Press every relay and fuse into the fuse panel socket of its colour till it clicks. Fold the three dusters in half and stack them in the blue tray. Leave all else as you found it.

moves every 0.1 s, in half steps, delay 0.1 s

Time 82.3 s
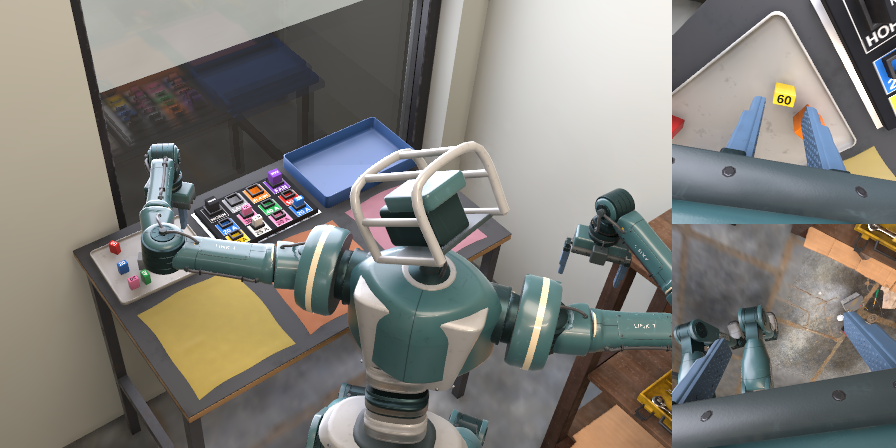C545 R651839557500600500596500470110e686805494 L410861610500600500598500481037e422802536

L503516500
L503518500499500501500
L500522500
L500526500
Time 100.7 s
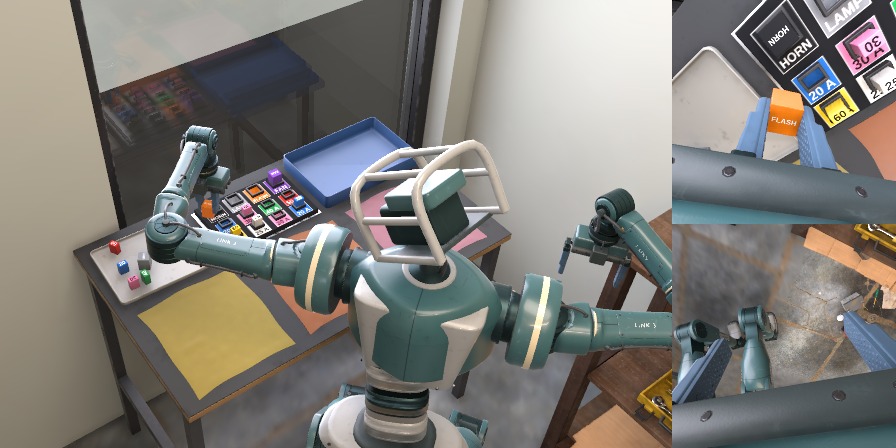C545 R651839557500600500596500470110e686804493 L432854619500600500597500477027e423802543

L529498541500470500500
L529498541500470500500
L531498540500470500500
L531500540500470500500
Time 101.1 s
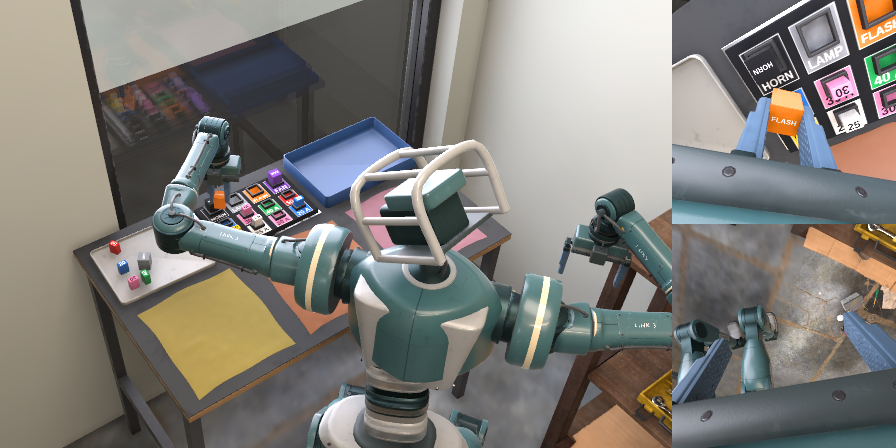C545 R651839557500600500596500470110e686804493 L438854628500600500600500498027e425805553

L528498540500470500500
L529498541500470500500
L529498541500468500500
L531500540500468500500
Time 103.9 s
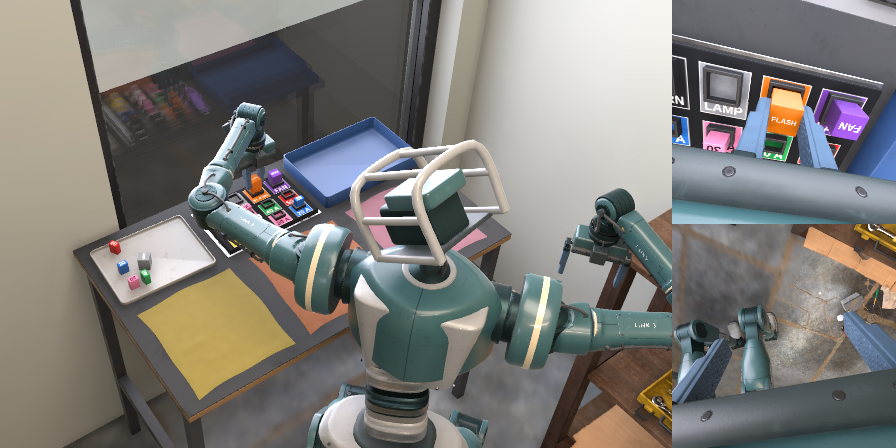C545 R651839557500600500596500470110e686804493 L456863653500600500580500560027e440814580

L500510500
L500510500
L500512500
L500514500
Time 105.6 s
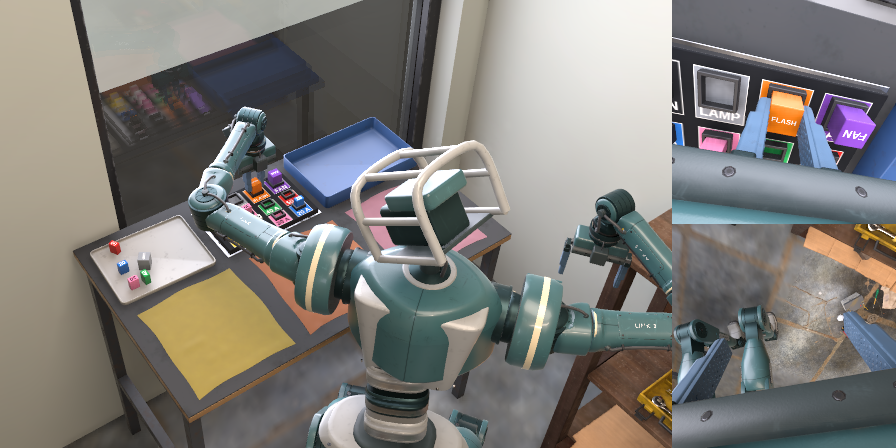C545 R651839557500600500596500470110e686804493 L456866653499600500580500560027e440815580

L500498500
hold
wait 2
L500498500500498500513
hold
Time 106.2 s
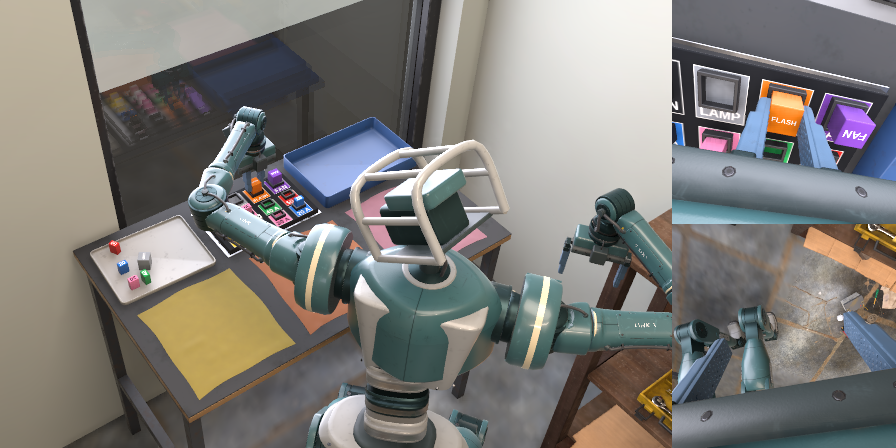C545 R651839557500600500596500470110e686804493 L456866653500600500580500560027e440815580

hold
hold
L500500500
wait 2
L500488500
L499472499
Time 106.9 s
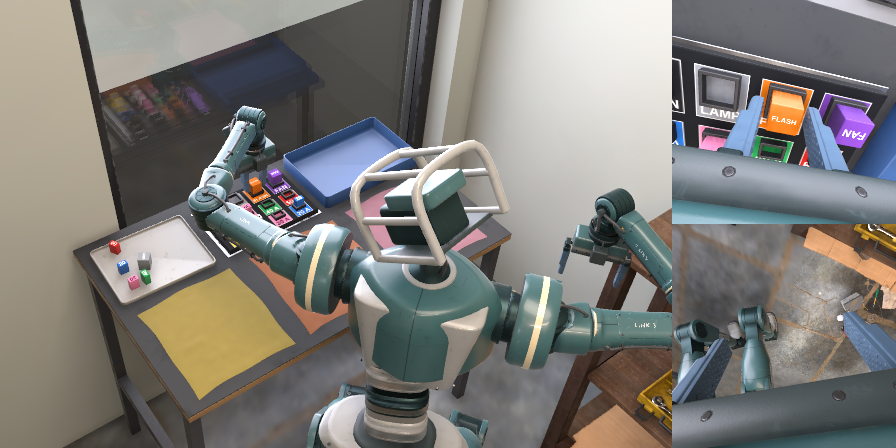C545 R651839557500600500596500470110e686804493 L456866653500600500579500561040e440815580

L494456494500498500500
L489450486500492500500e489482489
L476464470500482500500e476480473
L465484456499474499500
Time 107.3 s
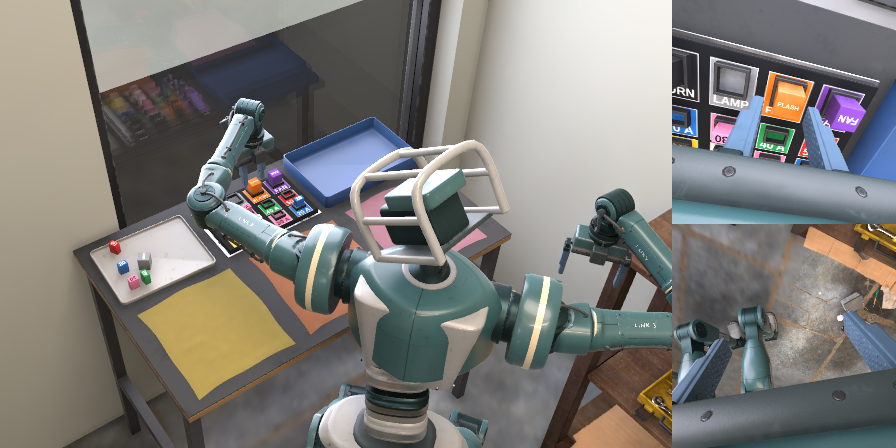C545 R651839557500600500596500470110e686805493 L455858652500600500578500563040e439812579

L458498449499470499500
L460502447500470500500
L460502447500470500500
L460500447500470500500
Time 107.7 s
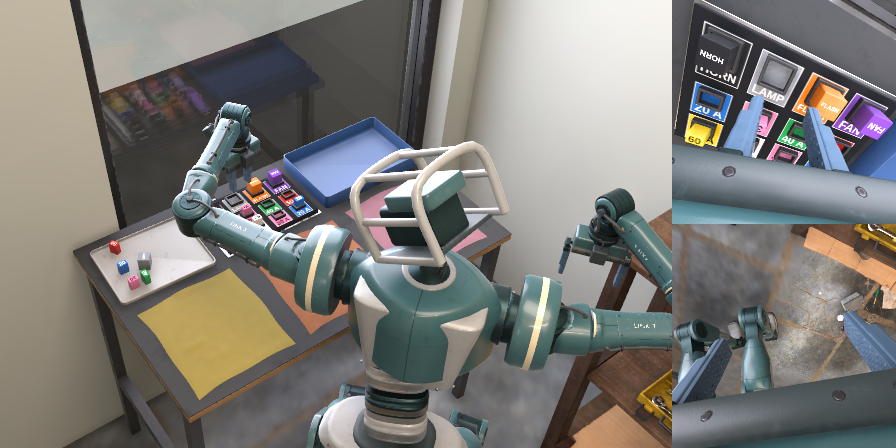C545 R651839557500600500596500470110e686805494 L447856642500600500564500577040e432810568

L460500447500470500500
L460500447499470499500
L460502447499468499500
L458502449499468499497
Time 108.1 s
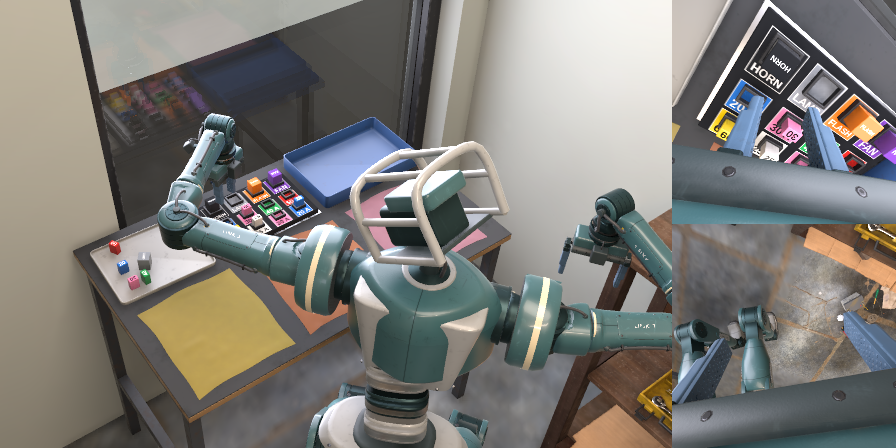C545 R651839557500600500596500470110e686805494 L439856630500600500545500589040e426807556

L460500447499470501500
L461500449500470500500
L460500447500470500500
L458500449500470500500
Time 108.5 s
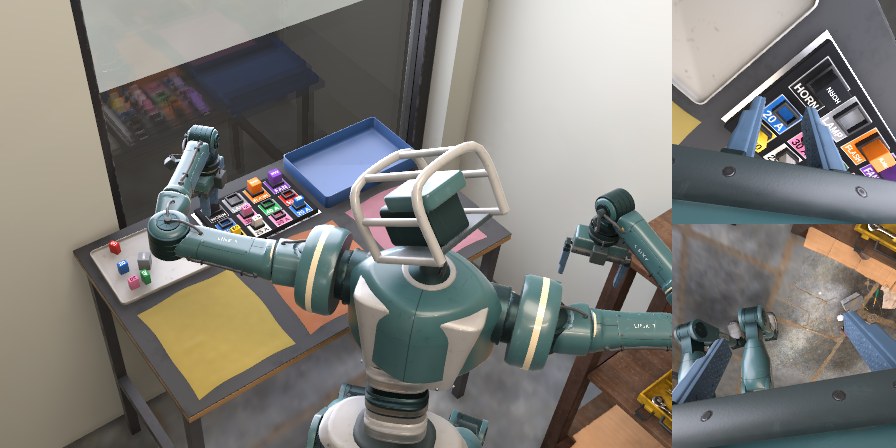C545 R651839557500600500596500470110e686805494 L430856619500600500524500597037e423803544

L458502449499470499500
L460502447499470499500e498490449
L460500447500468500500e499492448
L460500447500468500500e501494449
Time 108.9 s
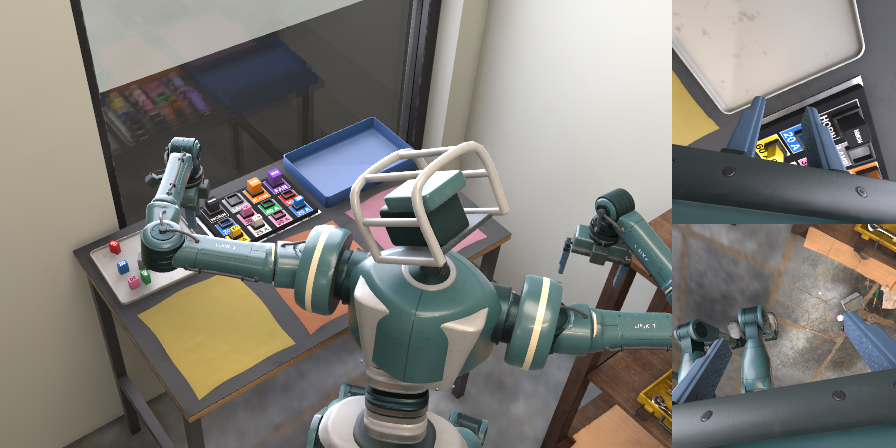C545 R651839557500600500596500470110e686805494 L422856608501600500502500600037e422799533

L461500449500470500500
L460502450500470500500
L458500449497470500500
L460500447497470500500
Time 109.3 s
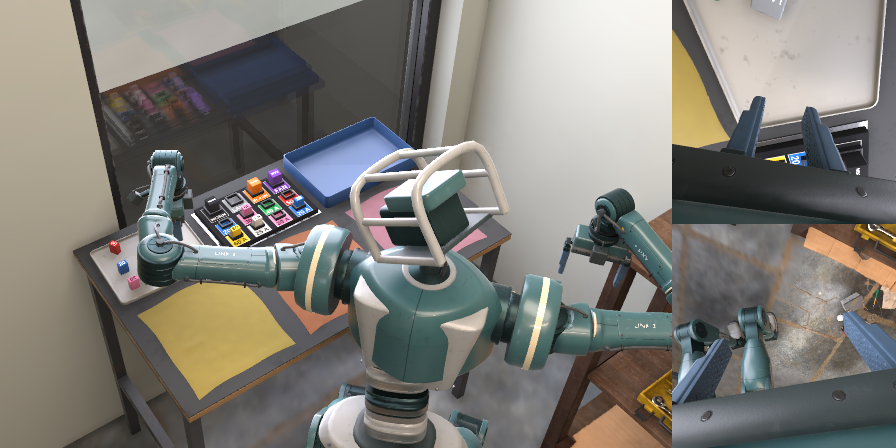C545 R651839557500600500596500470110e686805494 L413856597500600500479500598037e423798523

L460500447500470500500
L460500447500470500500
L460500450500468500500
L460504450500470500497
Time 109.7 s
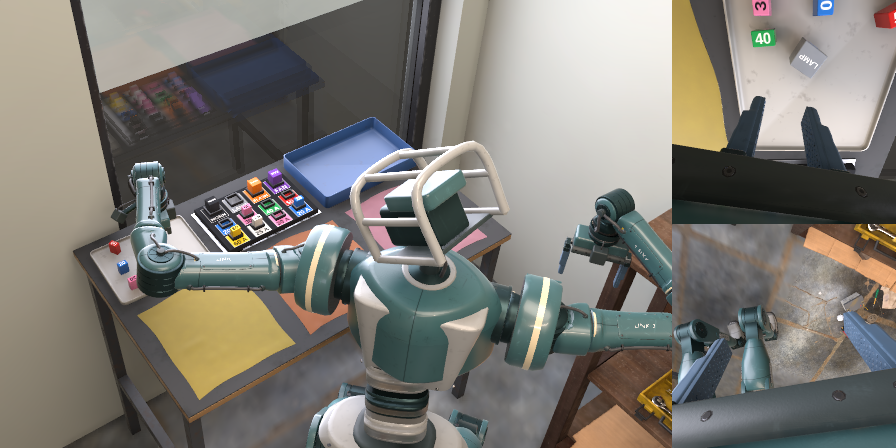C545 R651839557500600500596500470110e686805493 L405855586500600500459500591037e425795514

L462508453500472500500
L469514460500478500497
L483522477500486500500
L493526490e500510494
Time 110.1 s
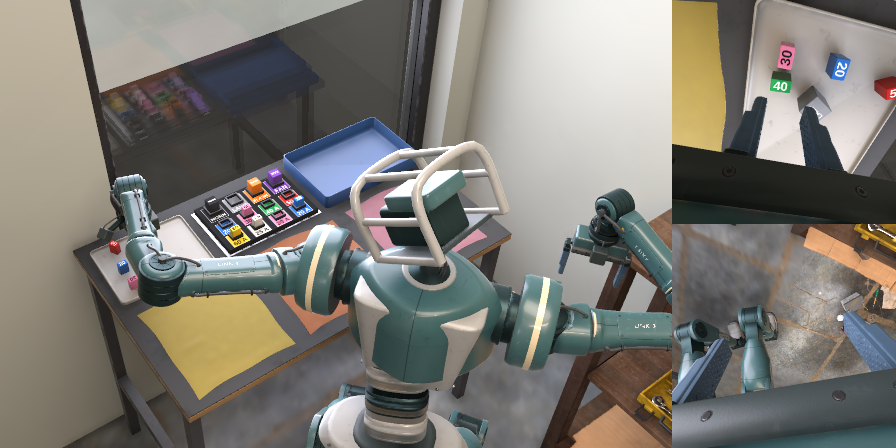C545 R651839557500600500596500470110e686805493 L397857577500600500441500581034e426794508

L499518499e497510503
Le499506501
hold
L501500501
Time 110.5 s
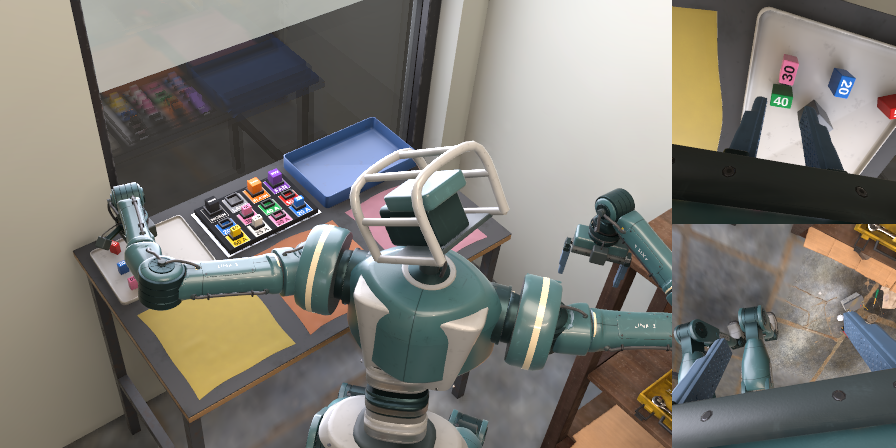C545 R651839557500600500596500470110e686805493 L396861575500600500439500579034e426796507

hold
hold
L500502500500498500500
L500504500
L499506499500496500500
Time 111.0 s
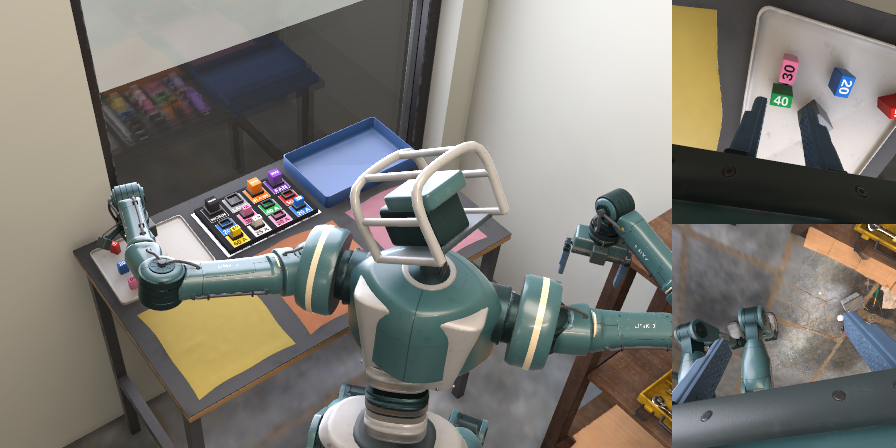C545 R651839557500600500596500470110e686805494 L396861575500600500439500579034e426796507

L500510497499494501500
L500514497499492501500
L501518499500494500500
L500522500
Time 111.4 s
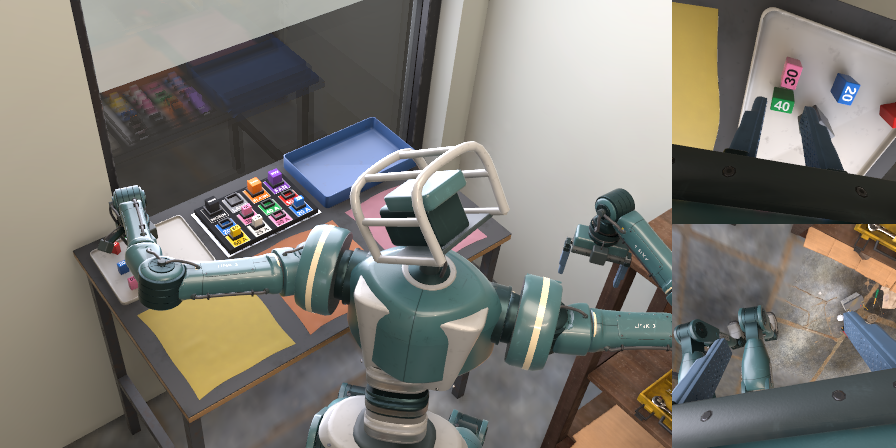C545 R651839557500600500596500470110e686805494 L396863575500600499435500576034e426796507

L500524500
L499522501
L500518500
L500514500
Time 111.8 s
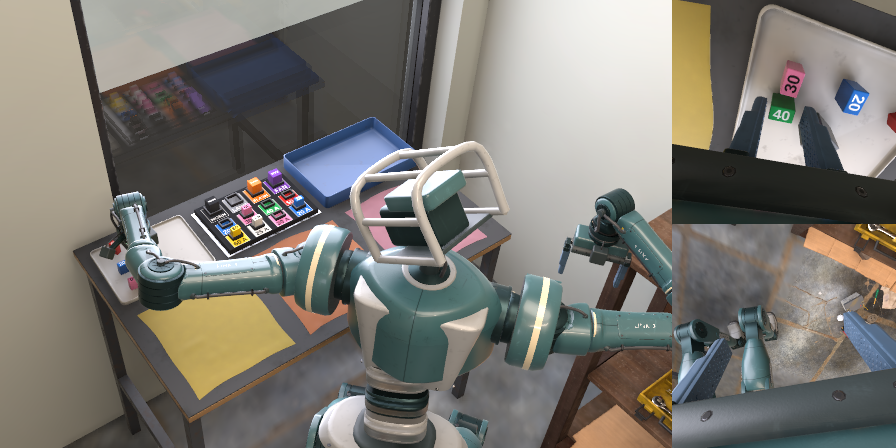C545 R651839557500600500596500470110e686805494 L396868575500600500435500576034e426797508

L500510500
L500506500
hold
hold
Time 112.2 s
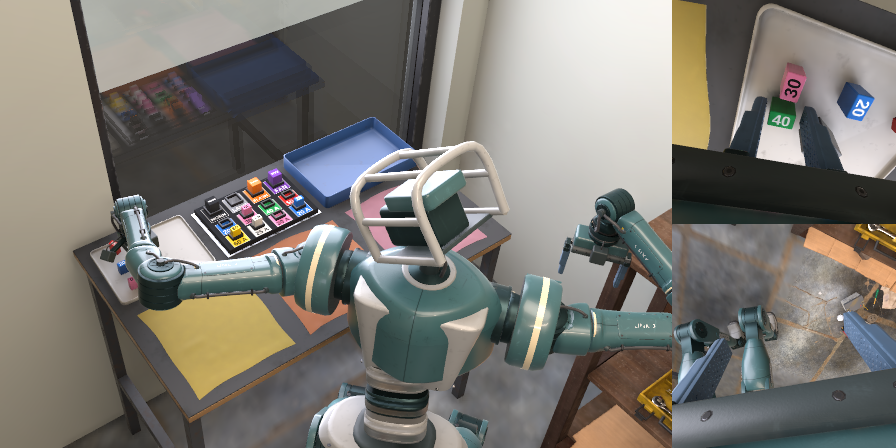C545 R651839557500600500596500470110e686805494 L396870575500600500435500576034e426797508

L500500500500500500466
hold
hold
hold
hold
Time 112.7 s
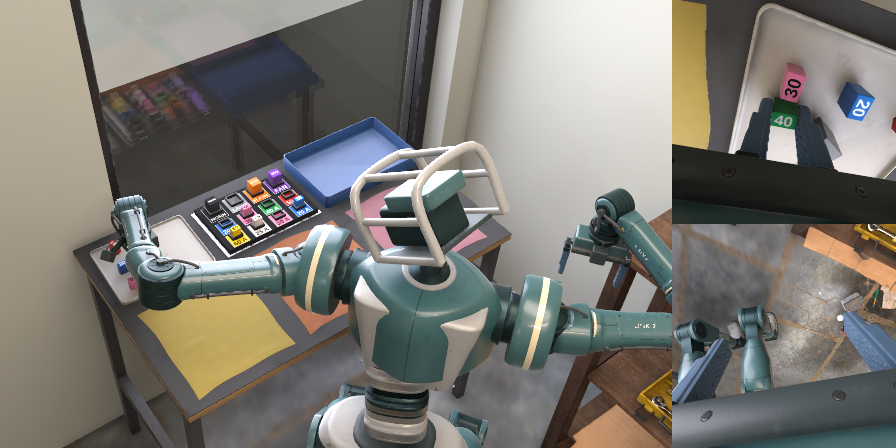C545 R651839557500600500596500470110e686805494 L396870575500600500435500576022e426797508

hold
L500486500
L500472500
L500456500
L501444501
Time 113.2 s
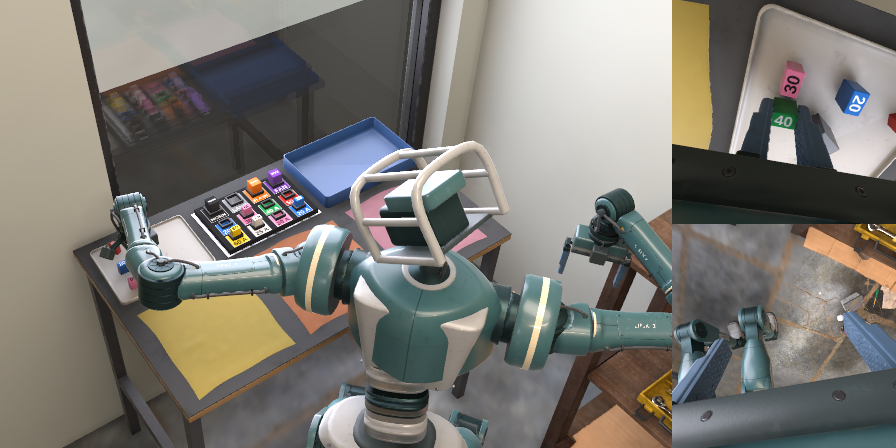C545 R651839557500600500596500470110e686805494 L396867575500600500435500576022e426797508

L513440510500508500500
L524448522500516500500
L534468532500522500500
L540488539500528500500e493506521
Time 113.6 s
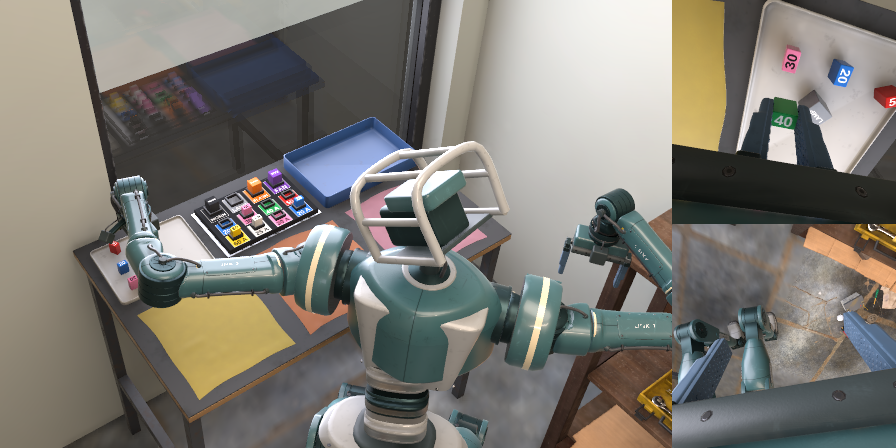C545 R651839557500600500596500470110e686805494 L399856577500600500439500579022e427794508

L545498540500530500500e491510525
L545500540500530500500e491508528
L543500542500530500500e493506527
L543500542500530500500
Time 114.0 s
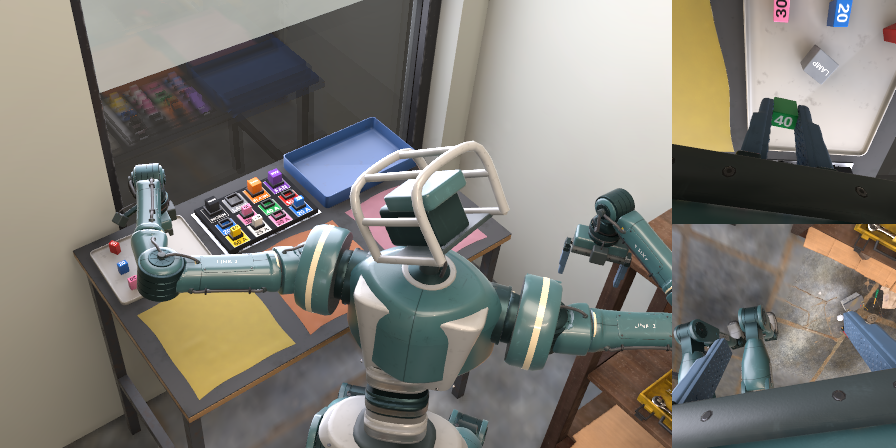C545 R651839557500600500596500470110e686805494 L408854585500600500457500590022e425795512

L543498542500530500500
L545498540500528500500
L543498542500528500500
L543500542500530500500
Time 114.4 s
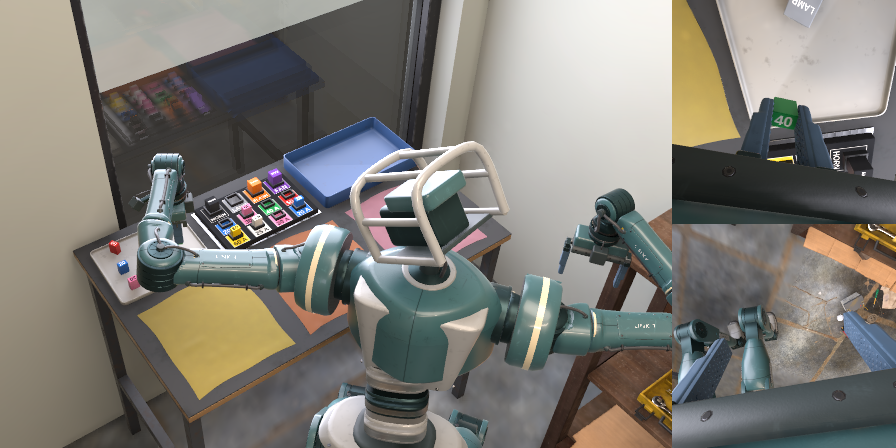C545 R651839557500600500596500470110e686805494 L417854594500600500477500597022e424796519

L543500542501530499500
L545500540501530499500
L543498542500530500500
L543498542500530500500
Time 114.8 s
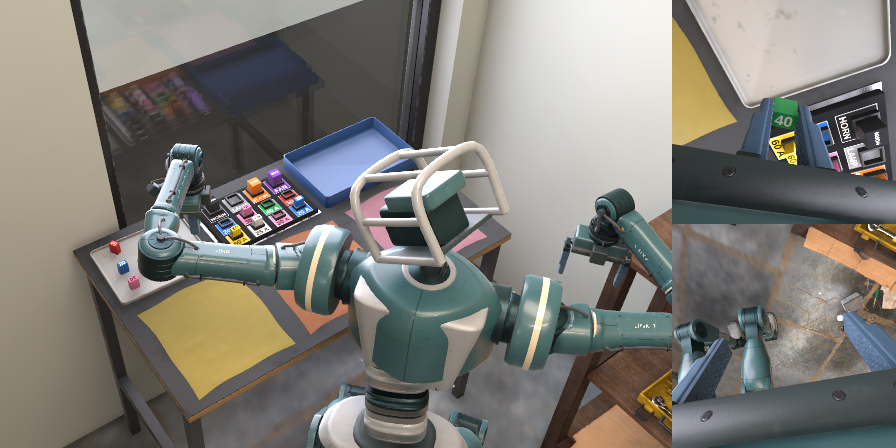C545 R651839557500600500596500470110e686805494 L426854603500600500498500600022e423797528

L543498542500530500500
L545498540501530501500
L545498540501528501500
L543500542500528500500
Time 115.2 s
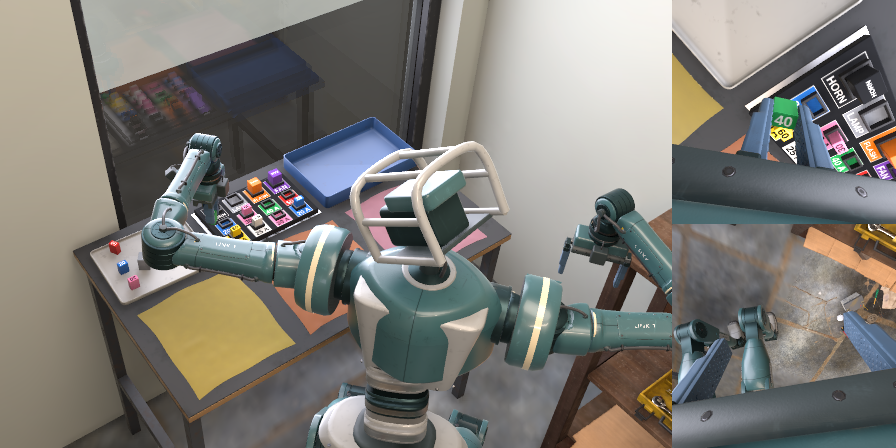C545 R651839557500600500596500470110e686805494 L435853612500600500521500598022e422800538

L543500542500530500500
L543500542500530500500
L543498542500530500500
L543498542500530500500
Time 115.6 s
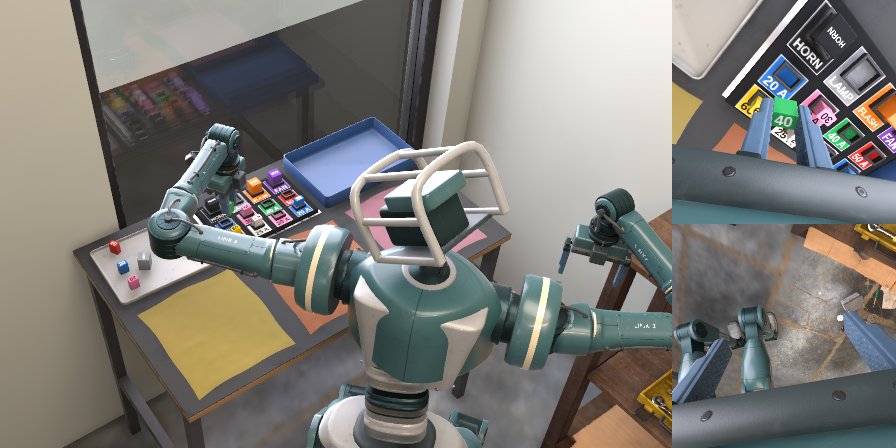C545 R651839557500600500596500470110e686805494 L444854620500600500541500591022e424803548

L545498540500530500500
L545498540501528499500
L543500542501528499500
L543500542501530501500
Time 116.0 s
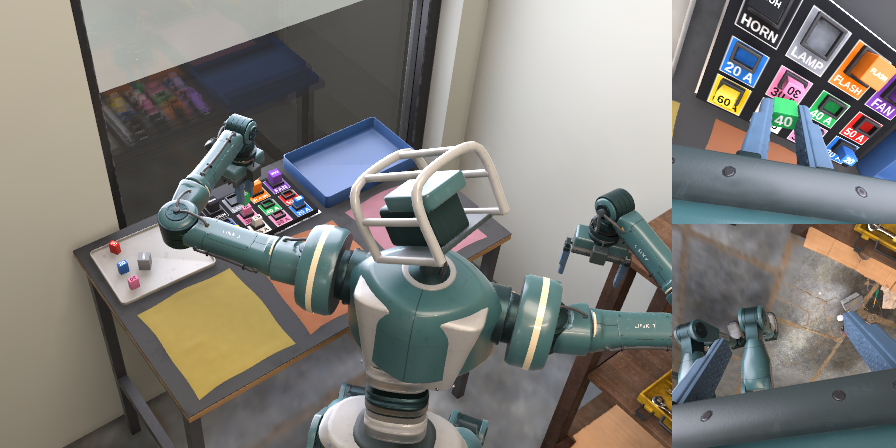C545 R651839557500600500596500470110e686805494 L454853629500600500559500580022e427807559

L545500540501530501500
L542502540500528500500e525508548
L532520530500522500500
L521538522500514500500
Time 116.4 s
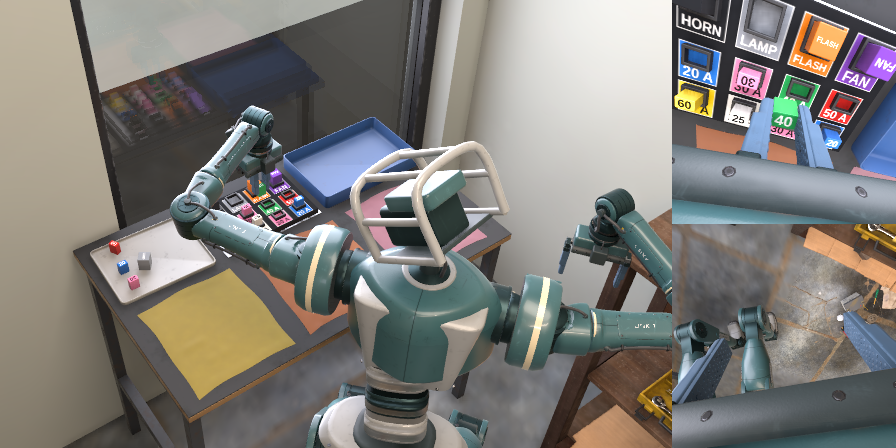C545 R651839557500600500596500470110e686805494 L463854638500600500575500566022e432810570

L510544510500508500500
L504534504
L500518500
L500506500
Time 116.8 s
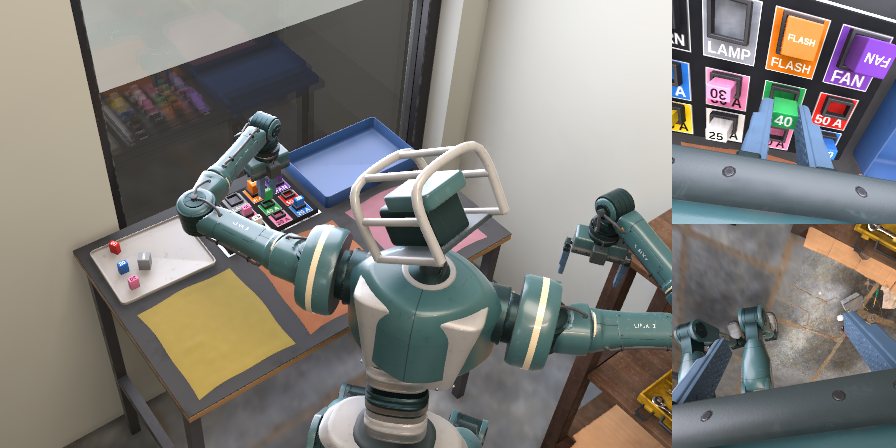C545 R651839557500600500596500470110e686805494 L466861640500600500580500560022e434812573

hold
hold
L501502499500498500500
L501506499
L500508497500498500500
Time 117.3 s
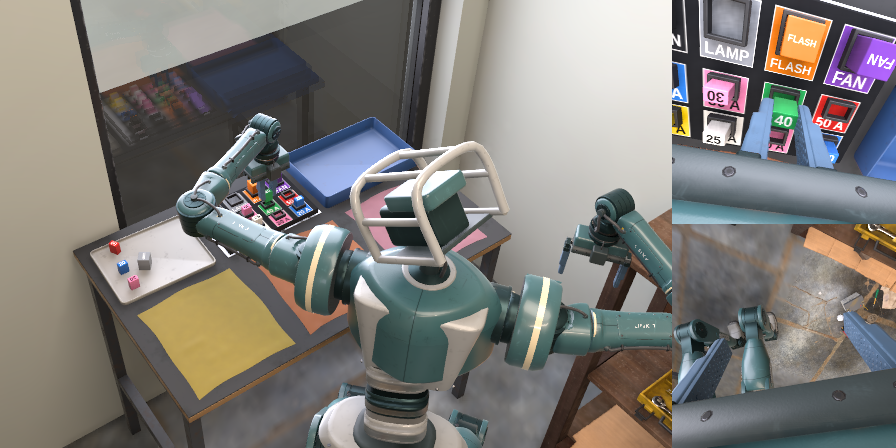C545 R651839557500600500596500470110e686805494 L466862640500600500579500561022e434812572

L499506499
hold
L500500500
hold
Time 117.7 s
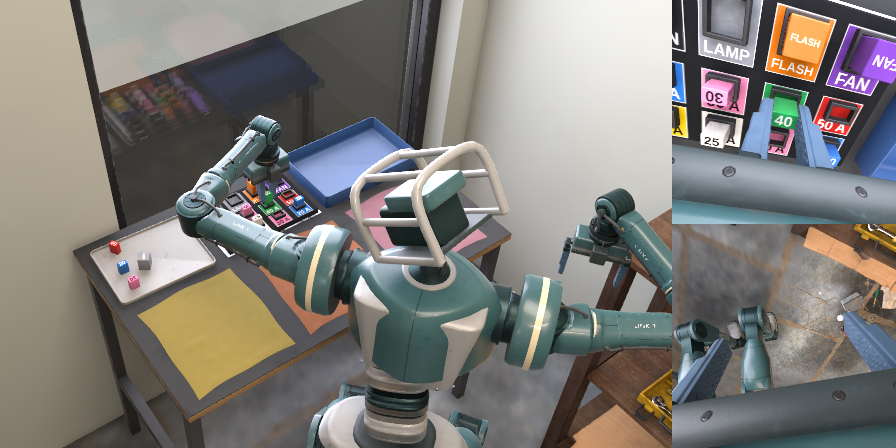C545 R651839557500600500596500470110e686805494 L466863640500600500579500561022e434812572

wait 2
L501502501
L501504501
L500508500
L500508500
L500510500
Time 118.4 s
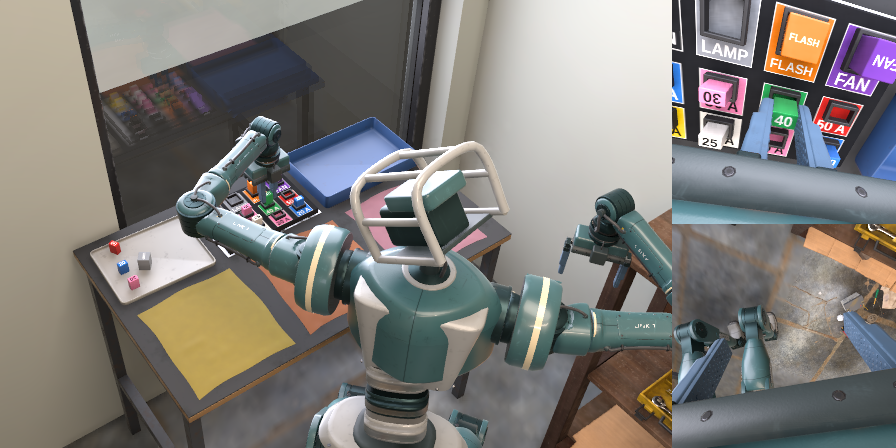C545 R651839557500600500596500470110e686805494 L466864640500600500579500562022e434813572

L501510499
L501514499
L501514499
L501516499
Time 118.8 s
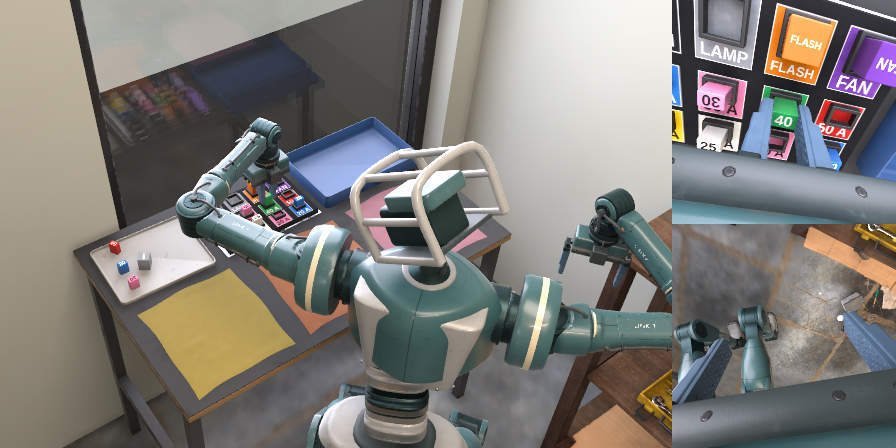C545 R651839557500600500596500470110e686805494 L466865640500600501579500562022e434813572

L503518500
L503520500
L503522500
hold
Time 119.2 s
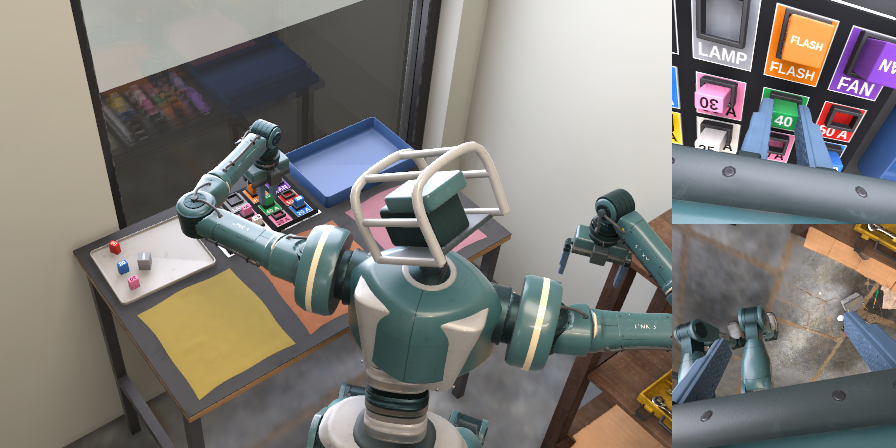C545 R651839557500600500596500470110e686805494 L466867640500600500579500562022e434813572

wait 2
L504510499
L503508497
L503504497
L503500500
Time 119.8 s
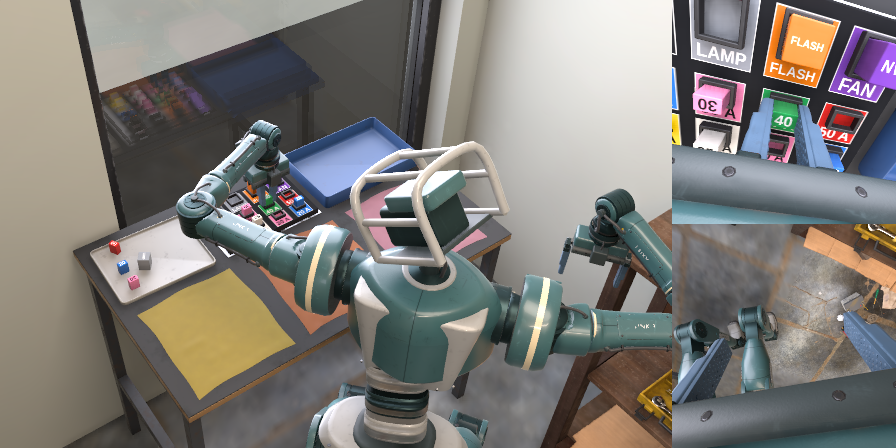C545 R651839557500600500596500470110e686805494 L466867640499600500579500562022e434813572

L503498500
L504496499
hold
hold
L500500500500500500500
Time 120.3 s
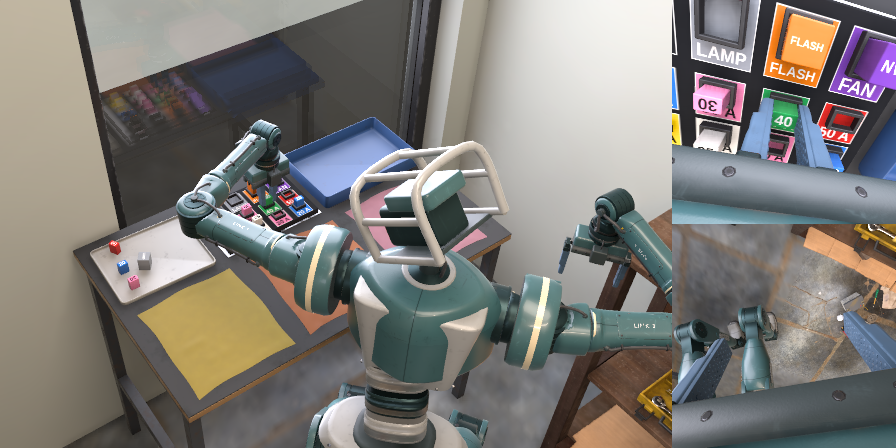C545 R651839557500600500596500470110e686805494 L466867640499600500579501562022e434813572

hold
hold
hold
L500500500500500500513
hold
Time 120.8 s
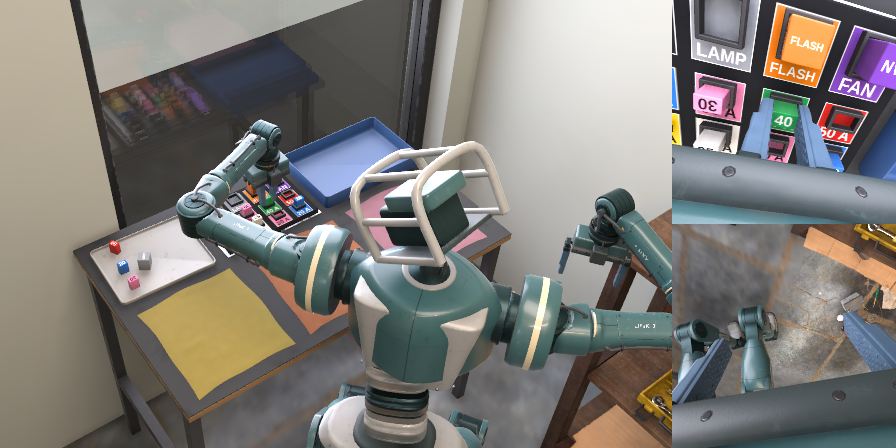C545 R651839557500600500596500470110e686805494 L466867640499600500579501562022e434813572

hold
hold
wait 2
L501486499
L501468499
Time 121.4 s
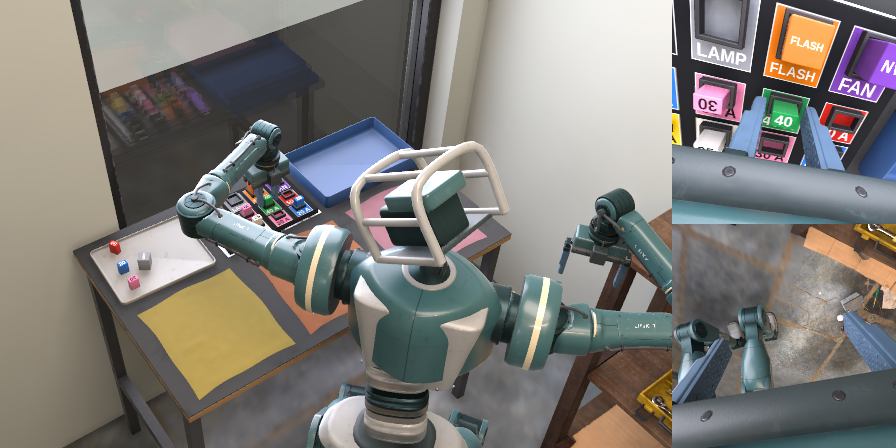C545 R651839557500600500596500470110e686805494 L466867640499600500579501562035e434813572

L499452496499498499500
L489448491499496499500
L466460474500488500500
L445478458500480500500
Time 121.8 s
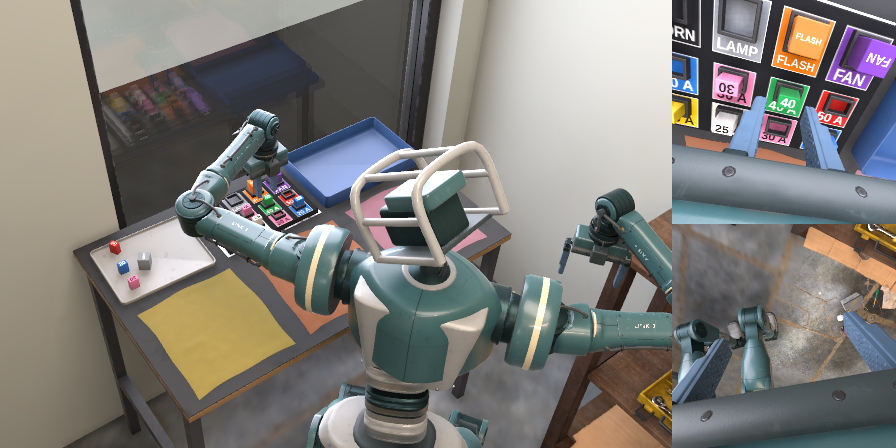C545 R651839557500600500596500470110e686805494 L464857639500600500577500563035e434812572

L431492450500474500500
L431498450500474500500
L431502450500474500500
L430502448499474499503
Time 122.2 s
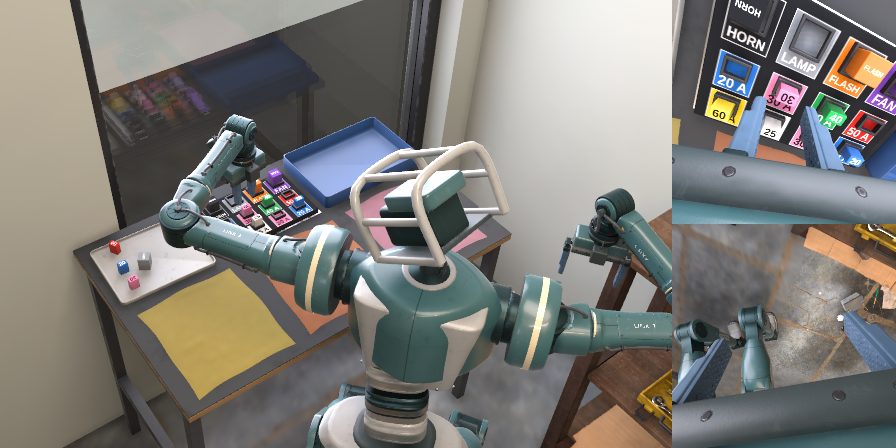C545 R651839557500600500596500470110e686805494 L450855629500600500565500576035e427807559

L430502448499472499500
L430500448499472499500
L431500450500474500500
L431502450500474500500e492486440
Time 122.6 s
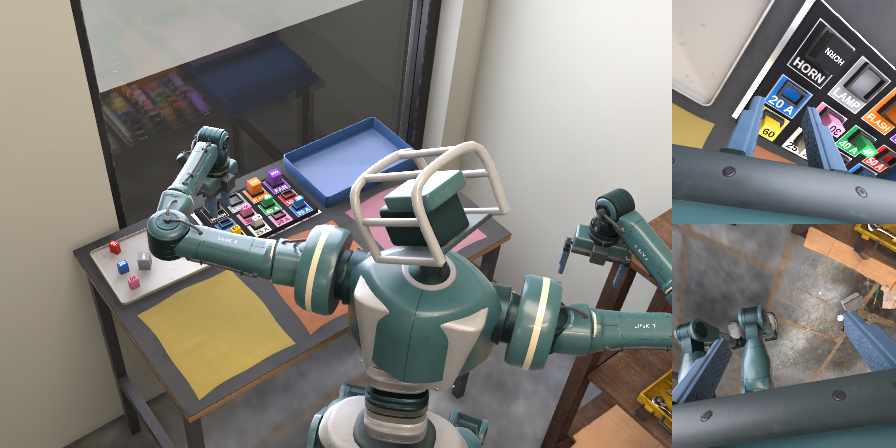C545 R651839557500600500596500470110e686805494 L436855618501600500548500588038e423802545

L433502448500474500500
L430500448500474500500
L430500448500474500500
L430502448499474499500
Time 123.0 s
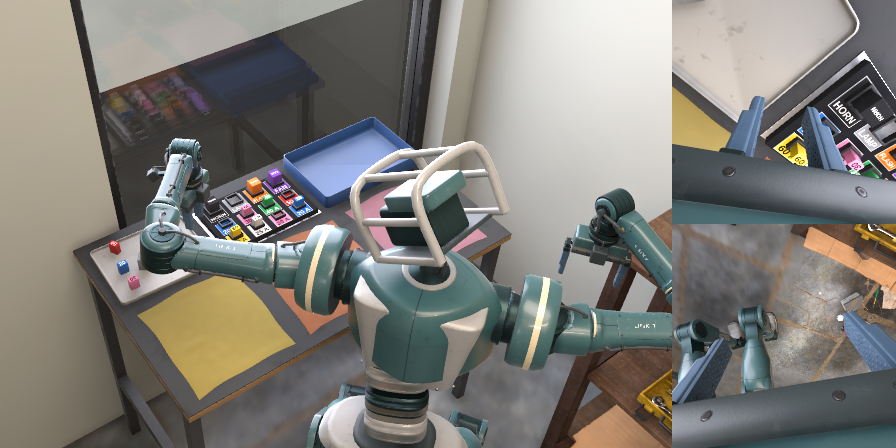C545 R651839557500600500596500470110e686805494 L421855607500600500531500595038e422799533

L431502450499474499500
L431502450499474501500
L431500450499474501500
L431502450500474500500
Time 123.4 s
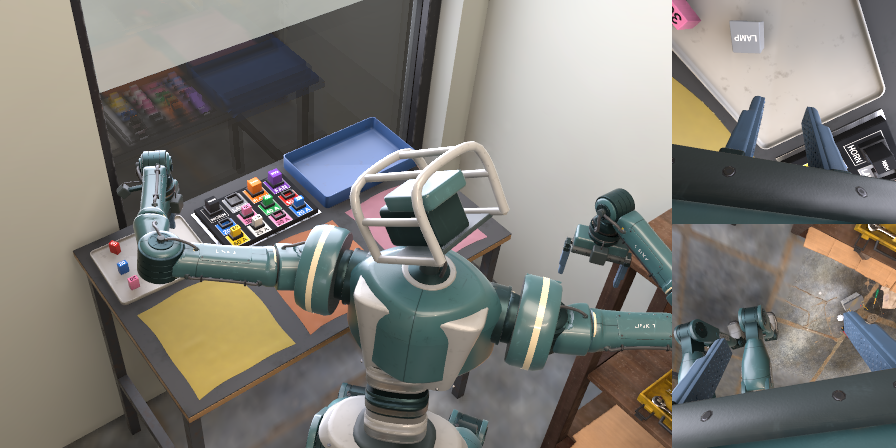C545 R651839557500600500596500470110e686805494 L407855596500600500513500599038e423796524

L437508455500476500500
L451516464500482500500e502508482
L472522480500490500500
L489526491
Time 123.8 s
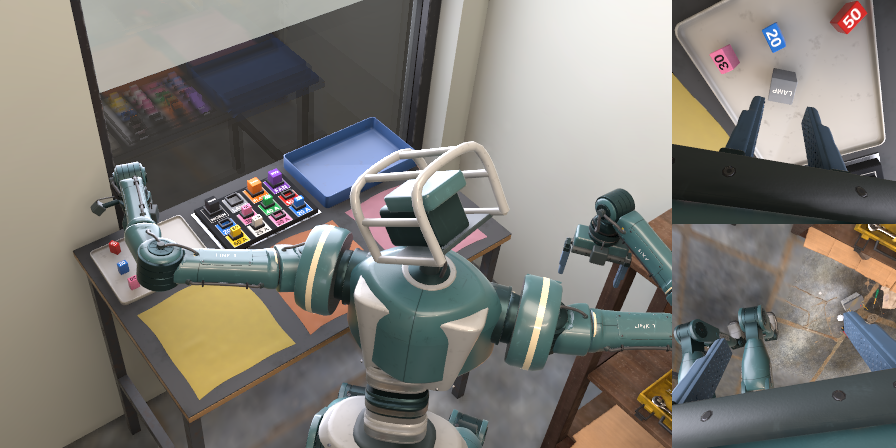C545 R651839557500600500596500470110e686805494 L395858587501600500497500600038e424795518

L499518499
hold
hold
hold
L499504501500498500500
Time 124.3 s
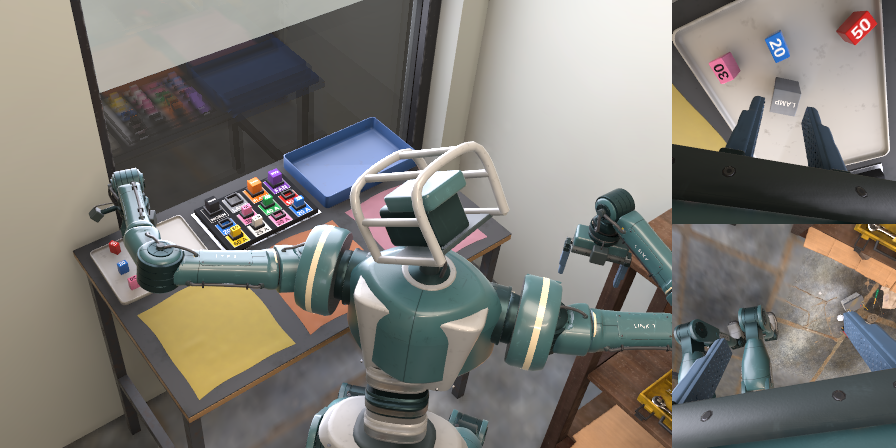C545 R651839557500600500596500470110e686805494 L394861587501600500497500600038e424796518

L499508501
L499512501
L500516503
L500522503
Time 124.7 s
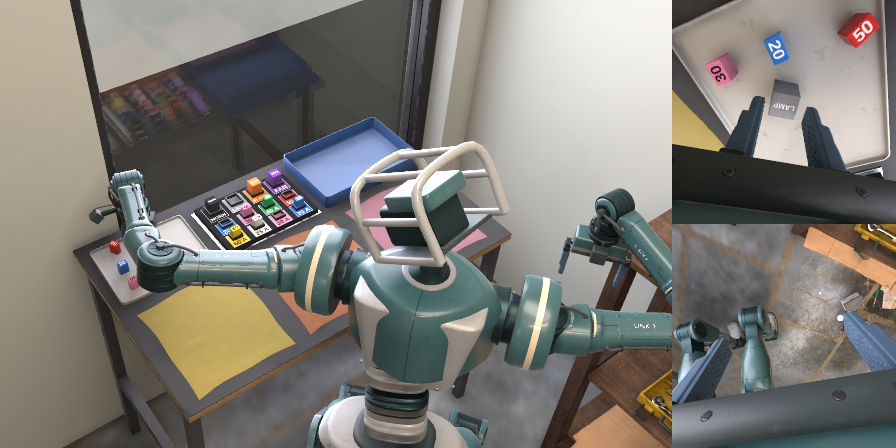C545 R651839557500600500596500470110e686805494 L394862587501600500496500600038e424797519

L499526501
L500522500
L500520500
L500514500
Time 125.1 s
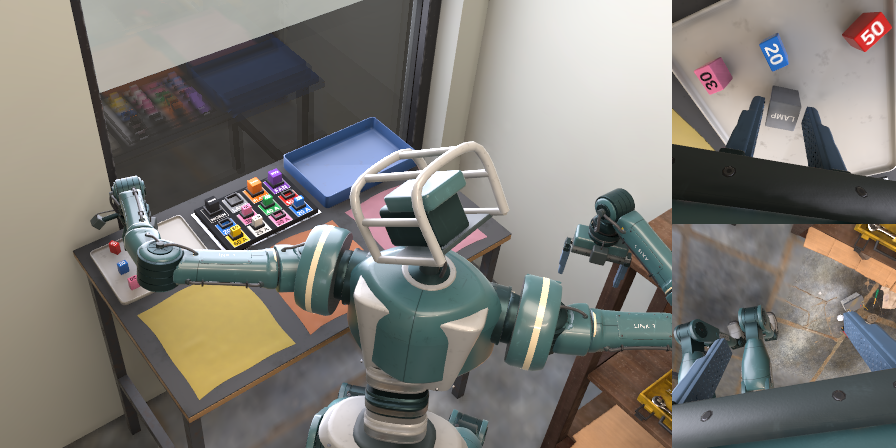C545 R651839557500600500596500470110e686805494 L394867587501600500496500600038e423797520

L500510500
L500506500
hold
hold
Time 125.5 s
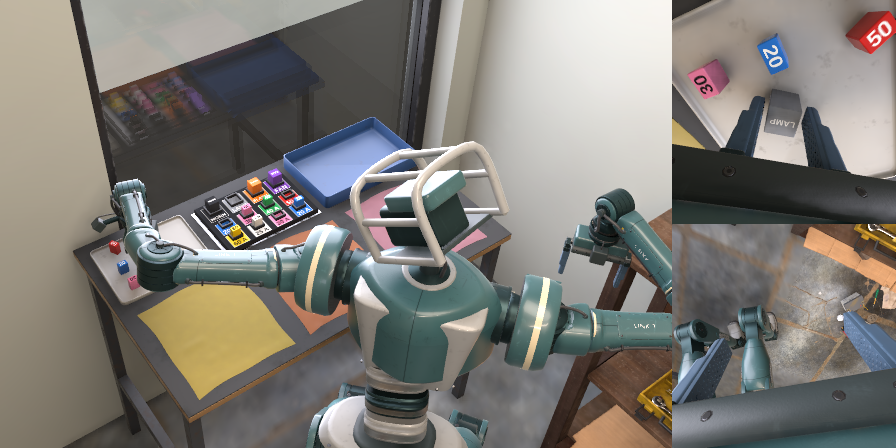C545 R651839557500600500596500470110e686805494 L394869587501600500496500600038e423798520

hold
L500498500500500500462
hold
L500500500
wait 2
